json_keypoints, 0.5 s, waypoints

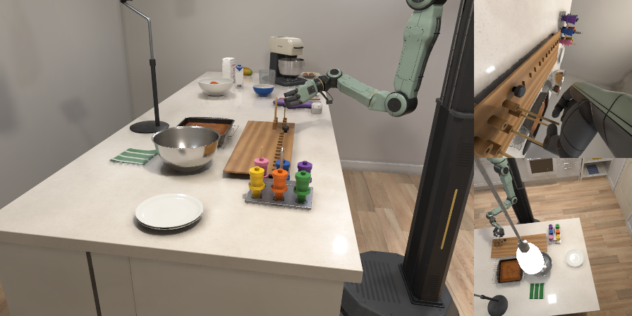R 578 -173 157, 88 -22 -42, 25 97 0, 6, tips 22 38 129, 24 74 131, 8 52 89, -14 48 80. Base. Camera 496 1556 588, 16 -91 -38, -98 -17 0
{"arm": {"points": [472.8, -146.6, 208.0, 574.9, -186.0, 157.2, 581.3, -160.9, 157.2], "thumb": [21.8, 38.0, 128.9], "index": [23.8, 74.0, 131.2], "middle": [8.1, 52.1, 89.4], "ring": [-13.7, 48.2, 79.7]}, "base": [0.0, 0.0, 0.000]}

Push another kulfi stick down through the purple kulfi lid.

{"arm": {"points": [472.7, -146.5, 208.3, 575.5, -183.2, 157.6, 580.5, -163.8, 157.5], "thumb": [22.4, 44.4, 128.9], "index": [25.3, 64.2, 131.3], "middle": [8.1, 52.1, 89.6], "ring": [-13.7, 48.4, 79.0]}}
